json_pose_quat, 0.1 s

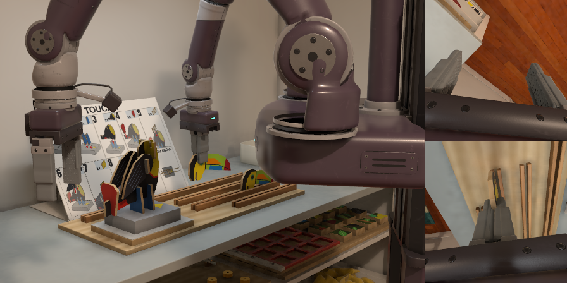R 331 -441 930, -2 -4 -100, 82 -57 0, 5. L 451 174 1017, 0 0 -100, 0 100 0, 94. Base. Camera 73 1065 1267, 15 -97 -19, -99 -15 0
{"right": {"position": [0.331, -0.441, 0.930], "rotation": [0.012, 0.885, 0.465, -0.017], "gripper": 0.005}, "left": {"position": [0.451, 0.174, 1.017], "rotation": [0.001, 0.000, -1.000, -0.002], "gripper": 0.094}, "base": [0.000, 0.000, 0.000]}

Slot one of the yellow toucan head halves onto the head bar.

{"right": {"position": [0.346, -0.411, 0.974], "rotation": [0.015, 0.887, 0.461, -0.032], "gripper": 0.000}, "left": {"rotation": [0.001, 0.000, -1.000, -0.001]}}
